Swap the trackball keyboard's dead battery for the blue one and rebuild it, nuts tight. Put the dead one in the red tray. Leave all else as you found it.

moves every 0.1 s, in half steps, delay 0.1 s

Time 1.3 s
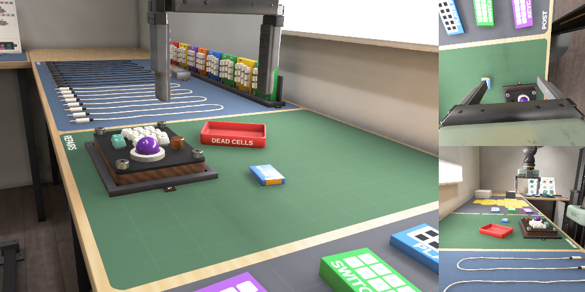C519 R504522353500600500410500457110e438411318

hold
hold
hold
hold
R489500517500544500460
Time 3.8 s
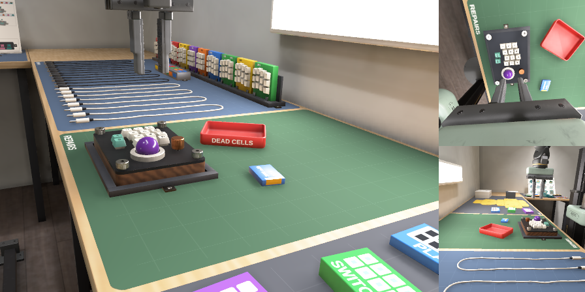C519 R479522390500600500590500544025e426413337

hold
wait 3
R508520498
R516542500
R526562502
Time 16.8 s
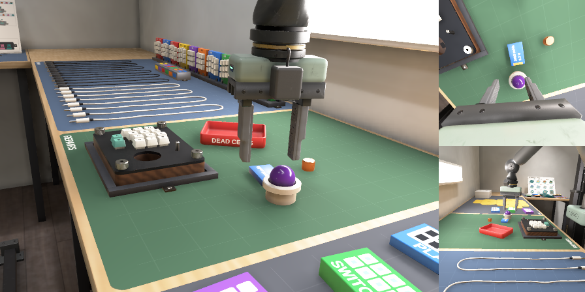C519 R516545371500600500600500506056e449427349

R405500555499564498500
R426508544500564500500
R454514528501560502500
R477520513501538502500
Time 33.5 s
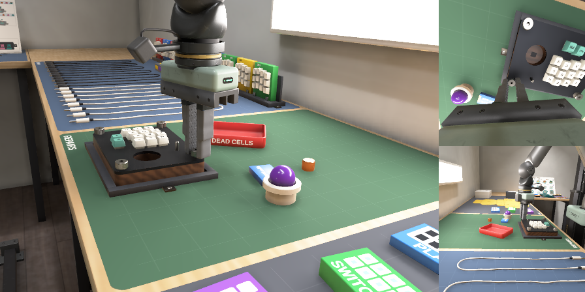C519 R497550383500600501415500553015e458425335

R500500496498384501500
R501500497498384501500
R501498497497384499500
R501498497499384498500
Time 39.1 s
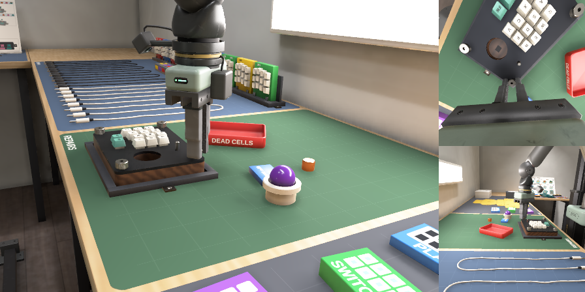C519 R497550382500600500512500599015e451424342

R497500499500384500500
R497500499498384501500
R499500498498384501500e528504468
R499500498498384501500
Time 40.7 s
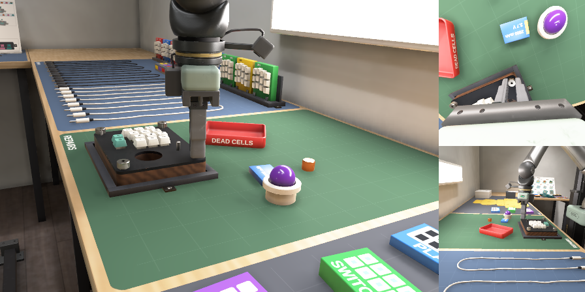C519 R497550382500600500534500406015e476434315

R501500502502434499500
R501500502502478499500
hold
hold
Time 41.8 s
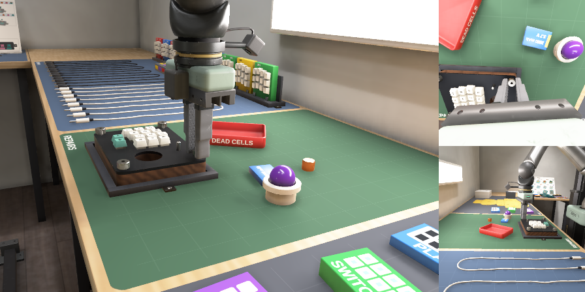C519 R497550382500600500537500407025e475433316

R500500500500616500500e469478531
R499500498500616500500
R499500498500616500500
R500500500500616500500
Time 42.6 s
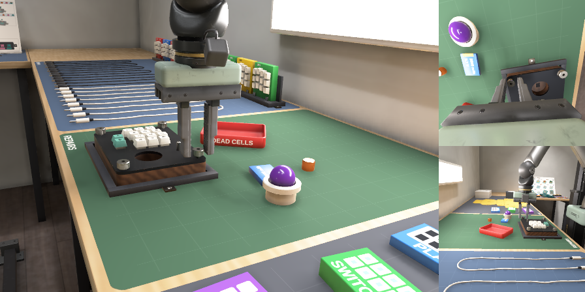C519 R497550382500600500401500486024e462425330

R500500500500616500500
R500500500500614500500
R500500500500614500500e479498523
R500500500500616500500
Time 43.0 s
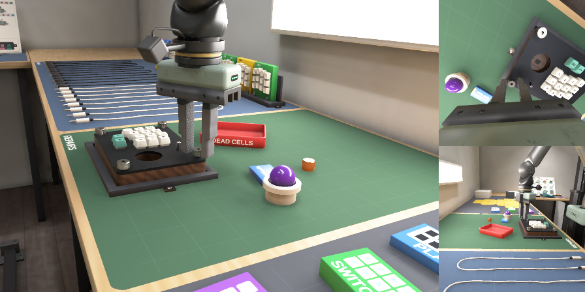C519 R497550382500600500427500568024e456424337

R500500500500616500500
R498500501500616500500
R499500498500616500500
R499500498500616500500
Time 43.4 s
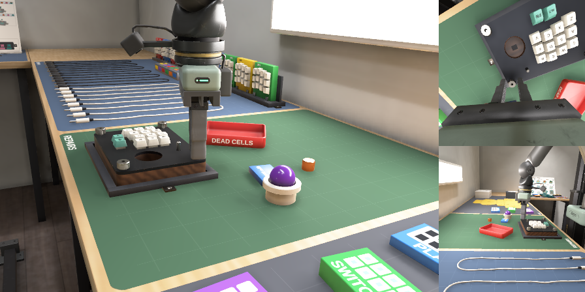C519 R497550382500600500508500600024e450424343

R500502500500616500500e480502522
R500502500500614500500
R500500500500616500500
R500500500500616500500
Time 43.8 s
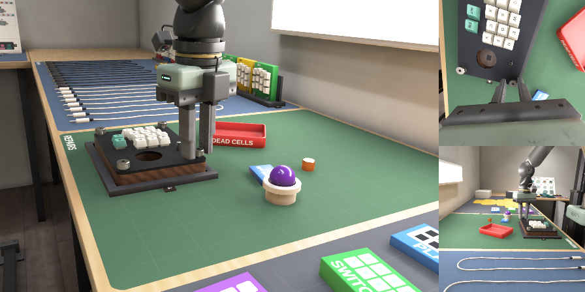C519 R497550382500600500583500556024e445425349

R500500500500616500500
R500500500500616500500
R500500500499606498500e478508526
R500500500499564498500
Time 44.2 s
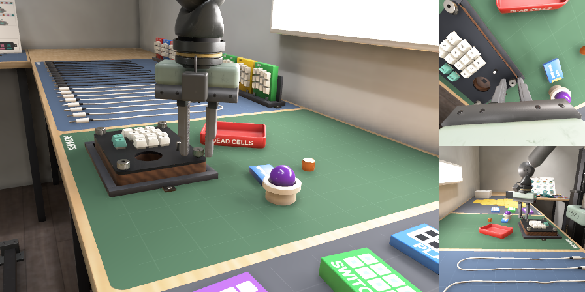C519 R497550382500600500595500470024e439427356

R500500500500522500500
hold
hold
hold
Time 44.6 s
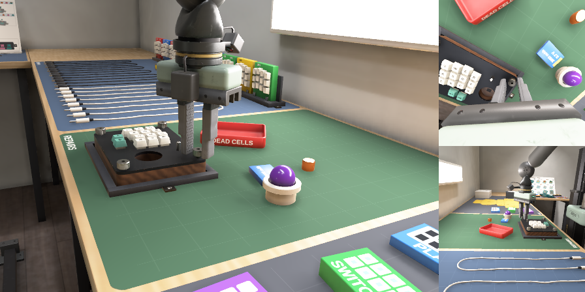C519 R497550382500600500588500453024e439427356

hold
hold
R498500501
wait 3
R500500500500450500476
R500500500500400500500
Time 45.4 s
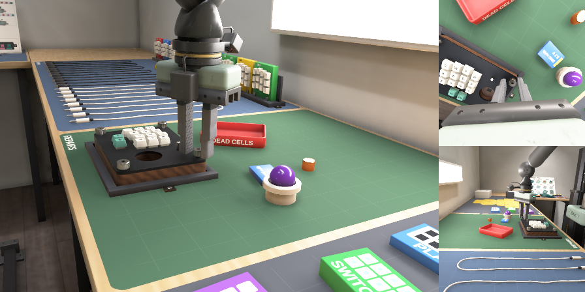C519 R497550382500600500595500467016e440426355

R500500500500386500500
R500500500500384500500
R500500500500384500500e529492466
R500500500500384500500
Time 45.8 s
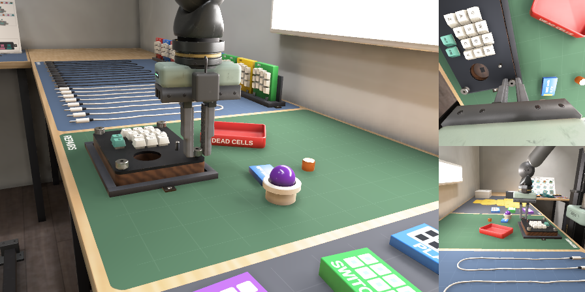C519 R497550382500600500585500553015e445425349

R500500500501384502500
R497498499500384500500
R497498499500384500500
R498500501498384501500
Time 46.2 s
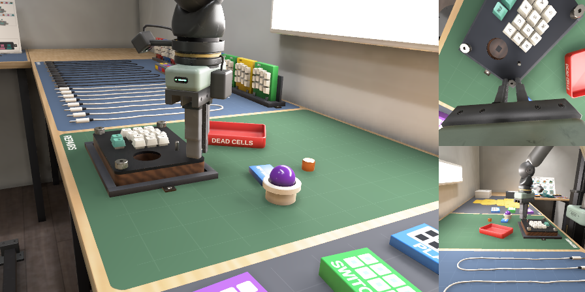C519 R497550382501600500511500599015e451424342

R499500498498384501500e529502470
R499498498500384500500
R499498498498386501500
R499498498498386501500
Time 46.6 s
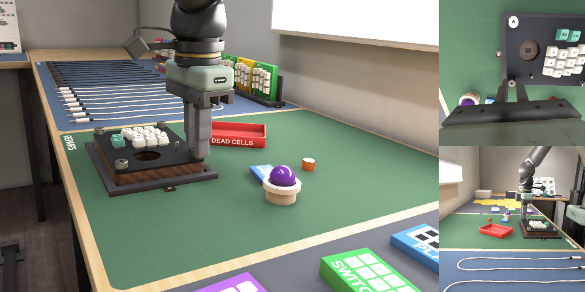C519 R497550383501600500429500571015e456424336

R499500498498384501500
R499498498498384501500e530508467
R501498497500384500500
R501498497500384500500
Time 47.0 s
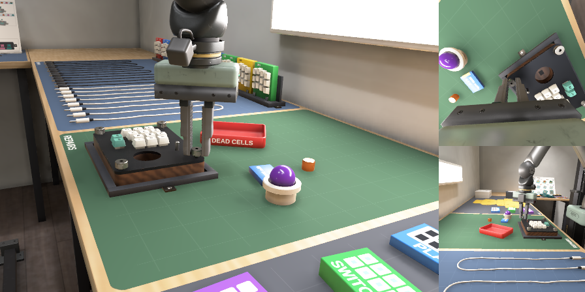C519 R497550382500600500401500488015e463426329

R500498500500384500500
R500498500500384500500
R502498499500384500500e530516467
R503498501500384500500
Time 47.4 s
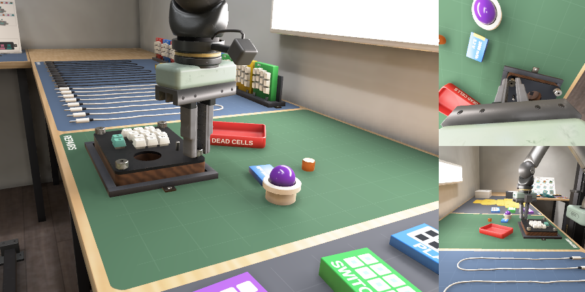C519 R496550382500600500447500415015e469429323

R502498499499384498500
R500498500499384498500e532520466
R500498500500384500500
R501500502500394500500
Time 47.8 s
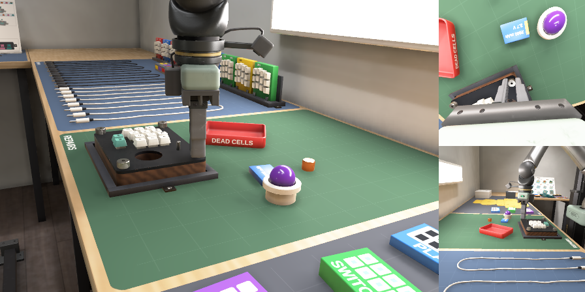C519 R497550382500600500534500406015e476434315

R501500502500436500500
R501500502500478500500
hold
hold
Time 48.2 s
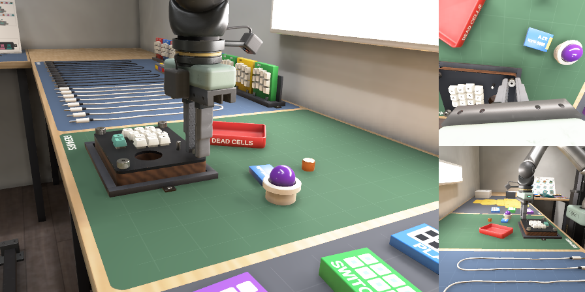C519 R497550382500600499560500420015e478435313

R500500500500500500500
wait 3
R501500502500552500510
R499498503500602500509
R498498501500616500500
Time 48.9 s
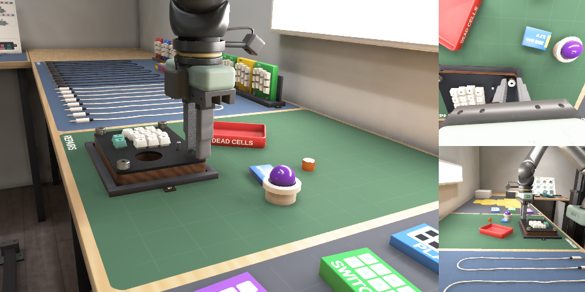C519 R497550382500600500536500407024e475433317

R499500498500616500500e470480528
R500500500500616500500
R500500500500616500500
R500500500500616500500
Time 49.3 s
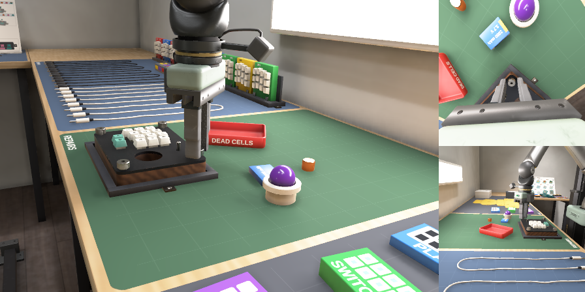C519 R497550382500600500450500414024e468428324

R500500500500616500500
R500500500500616500500e474488528
R500500500500616500500
R499500498500616500500
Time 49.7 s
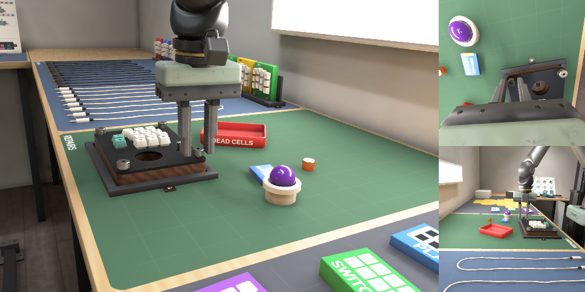C519 R497550382500600500401500486024e462426330

R498500501500614500500
R500500500500614500500e478496526
R500500500500616500500
R500500500500616500500
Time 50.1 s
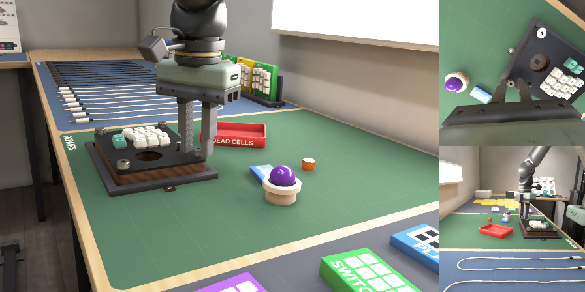C519 R497550382500600500427500568024e456424337

R500500500500616500500
R500500500500616500500
R500500500500616500500e479500523
R500500500500616500500
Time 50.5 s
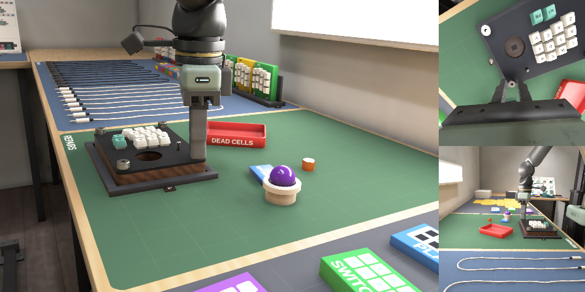C519 R497550382500600500509500600024e450424343

R499502498500614500500
R498502501500614500500
R500500500500616500500
R500500500500616500500
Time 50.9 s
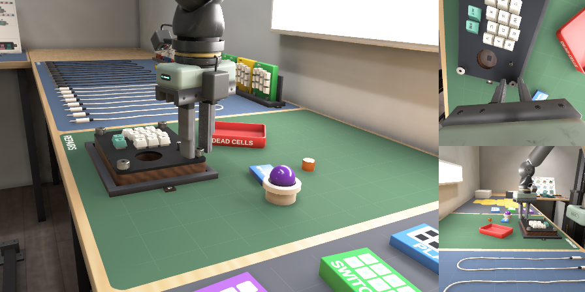C519 R497550382500600500583500556024e444425349

R499500498500616500500e478506526
R499500498500616500500
R500500500499608498500
R501502502499566498500
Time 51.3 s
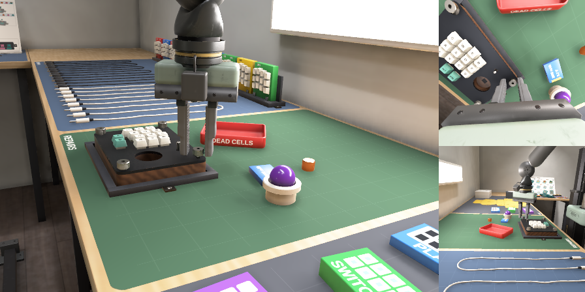C519 R497550382500600500595500470024e439426356

R500500500500522500500
hold
hold
R500500500500448500476
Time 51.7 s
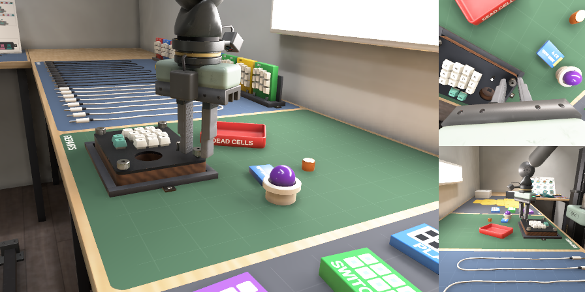C519 R497550382500600500588500452024e438427357

R500500500500398500500e528490468
R500500500500384500500
R500500500500384500500
R500500500500384500500
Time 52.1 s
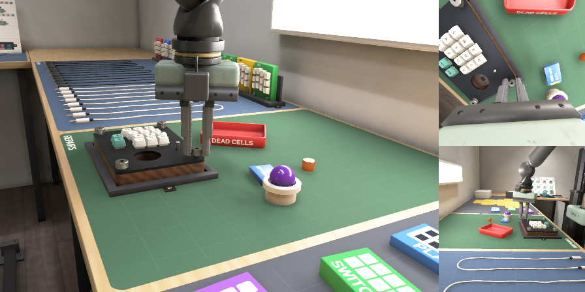C519 R497550382500600500597500522015e444425350

R498500501500384500500
R498500501498384501500
R498500501498384501500e528498468
R498500501500384500500
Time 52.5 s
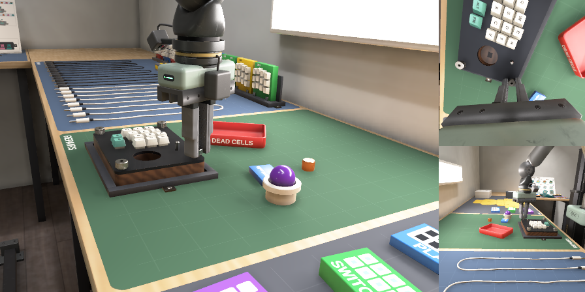C519 R497550382500600500543500590015e449424344

R497500499500384500500
R497500499498384501500
R497500499498384501500
R499500498498384501500
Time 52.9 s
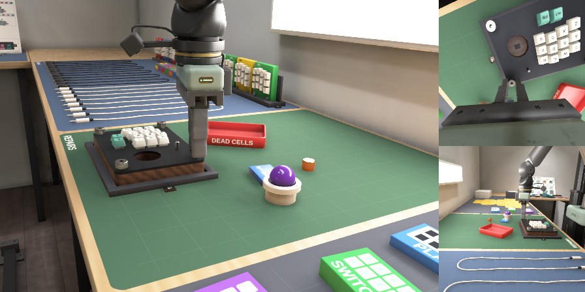C519 R497550383501600500456500590015e455424338

R499500498498384501500e529504470
R499500498498384501500
R499500498498384501500
R501500497500384500500
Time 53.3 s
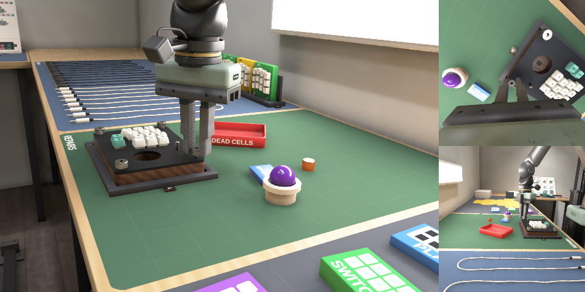C519 R497550383500600500402500522015e461425331

R501500497500386500500e528510468
R502500499499386498500
R502500499499384498500
R502500499500384500500e532516466
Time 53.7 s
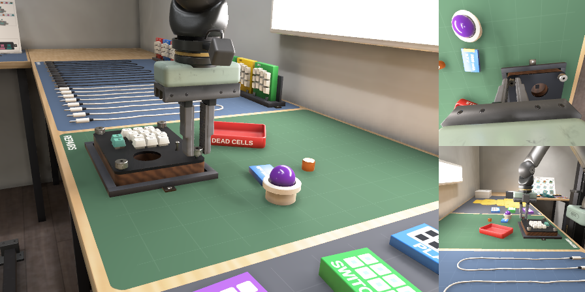C519 R496550382500600500422500437015e467428325

R502500499500384500500
R502500499499384498500
R503500501499384498500e533522468
R503500501500386500500
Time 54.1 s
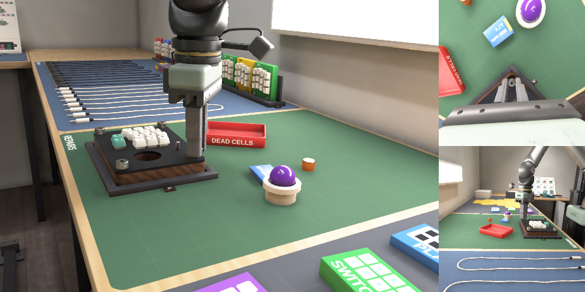C519 R496550382500600499501499400015e474432318

R503500501500394500500
R500496500500434500500
R501492502500478500500
R500494500
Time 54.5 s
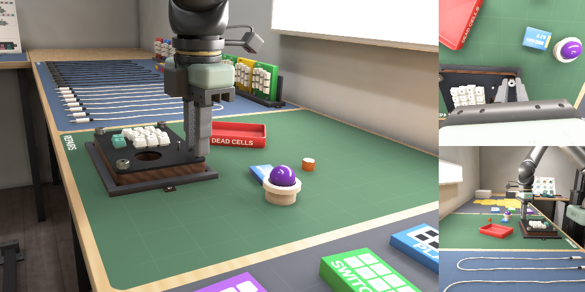C519 R497549382500600500560500420015e477435313

hold
hold
hold
R500492500500542500500
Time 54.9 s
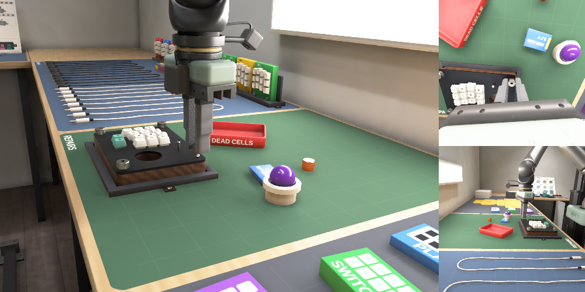C519 R497549382500600500560500420015e477435313

R501484502500582500500
R504484516500594500500e476482527
R512490534500596500500e486494537
R521496559500596500500
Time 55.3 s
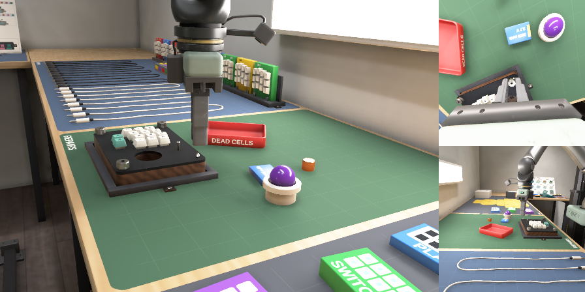C519 R498546386500600500495500400015e473431320

R525500578502596499500
R523516570502596499500
R517530550500596500500
R510542526500596500500
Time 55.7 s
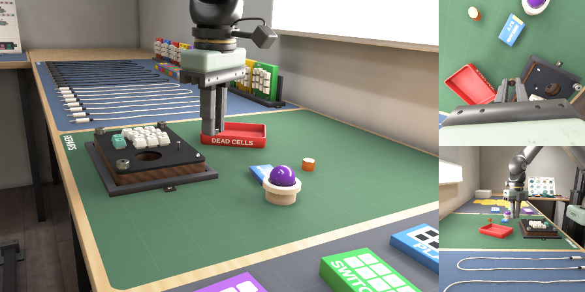C519 R503549400500600500429500430015e472436335

R503548510500596500500e495516540
R501538502502598499500e490510531
R500522500500596500500e483502528
R497510499500596500500e479496528
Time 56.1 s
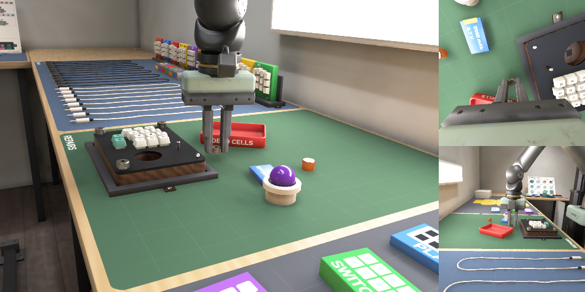C519 R503557402500600500400500497015e469438343

R500506500500590500500
R500504500500556500500
hold
hold
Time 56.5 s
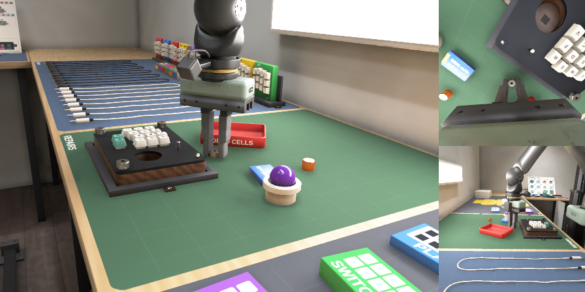C519 R503558402500600500408500540015e466438347

hold
R500500500500500500512
hold
hold
hold
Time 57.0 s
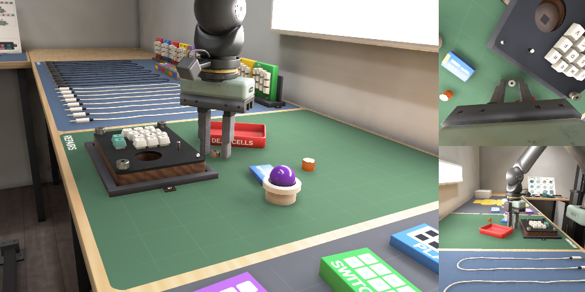C519 R503558402500600500408500540027e466438347

R500492500500524500500
R500478500500568500500
R496462497500596500500
R491450491500604500500
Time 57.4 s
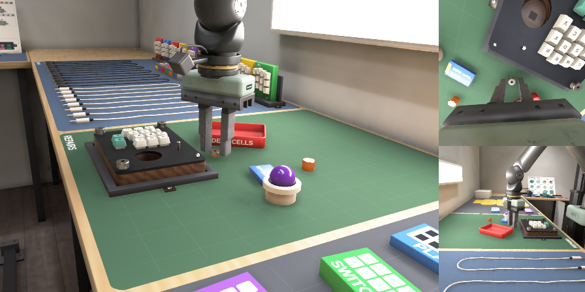C519 R503554402500600500427500568027e461434348

R476452474500606500500e448458492
R454470455500604500500e443454484
R436488435500604500500e436452480
R422496422500606500500e432452476
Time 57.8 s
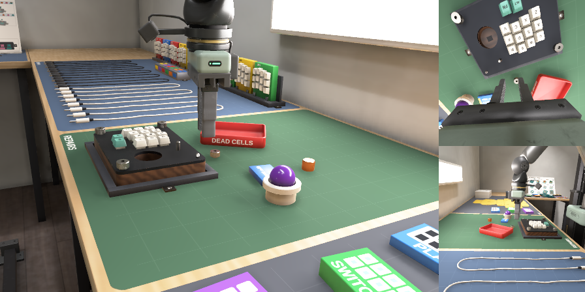C519 R496546394500600500500500600027e448424345

R417498416500606500500e432456472
R417500416500604500500e434460468
R428502428498604501500e444470474
R447504447498606501500
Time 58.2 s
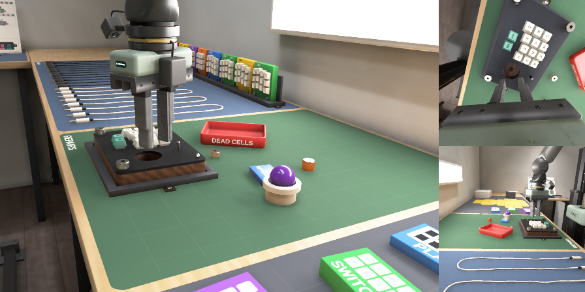C519 R478546376501600500573499569027e434415339

R469510469500606500500
R486518487500604500500
R497522499500604500500
R501518502500604500500
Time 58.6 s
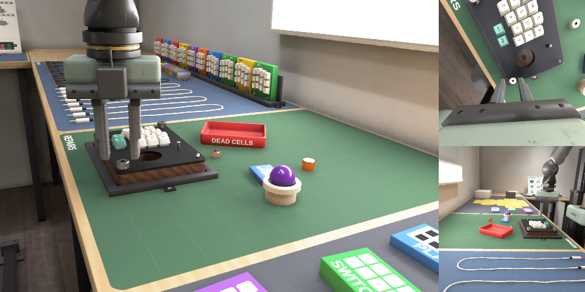C519 R472549370501600500600500494027e429416343

R500510500500580500500
R500504500500538500500
hold
hold
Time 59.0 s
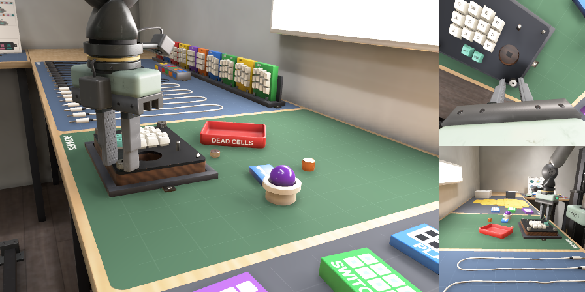C519 R472551370500600500586500449027e427417346

R503500501500448500473
R504500500500400500500e529496475
R503500501500384500500
R503500501500382500500
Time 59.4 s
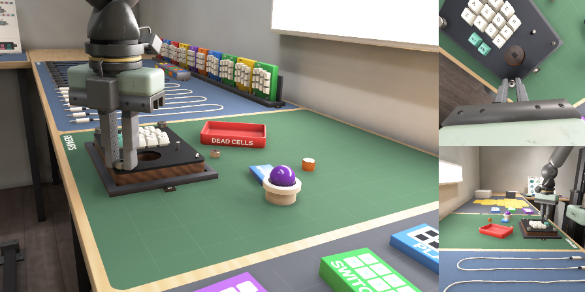C519 R472551370500600500600500495015e431416342

R503500501500382500500
R503500501500384500500
R502500499498384501500
R500500500498384501500
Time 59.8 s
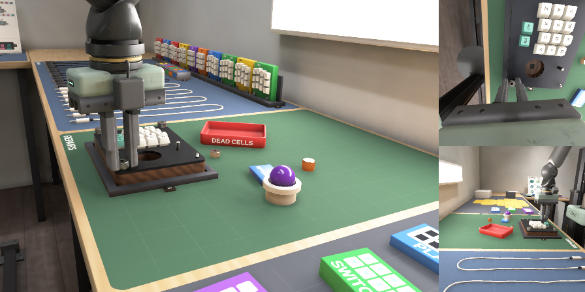C519 R472551370500600500566500575015e436416338

R500500500500384500500e528500475
R500500500500384500500
R500500500500384500500
R500500500500384500500
